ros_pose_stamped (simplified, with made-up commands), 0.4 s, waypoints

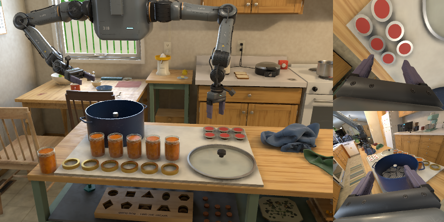R 237 -154 273, 41 89 -21, 91 -42 0, 84. L 266 546 121, 0 0 -100, 73 -68 0, 80. Base. Camera 1730 491 665, -93 -13 -34, -14 99 0
right_pose: {position: {x: 0.2374, y: -0.1542, z: 0.2731}, orientation: {x: -0.654, y: -0.418, z: -0.531, w: 0.340}}
right_gripper: {position: 0.0840}
left_pose: {position: {x: 0.2656, y: 0.5462, z: 0.1209}, orientation: {x: 0.918, y: 0.398, z: 0.000, w: 0.001}}
left_gripper: {position: 0.0796}
base: {forward: 0.0000, left: 0.0000, turn_left: 0.000}

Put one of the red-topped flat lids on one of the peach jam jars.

right_pose: {position: {x: 0.2375, y: -0.1541, z: 0.2732}, orientation: {x: -0.654, y: -0.418, z: -0.531, w: 0.340}}
left_pose: {position: {x: 0.2419, y: 0.6706, z: 0.0700}, orientation: {x: 0.911, y: 0.413, z: -0.001, w: 0.000}}
base: {forward: 0.0000, left: 0.0001, turn_left: 0.000}
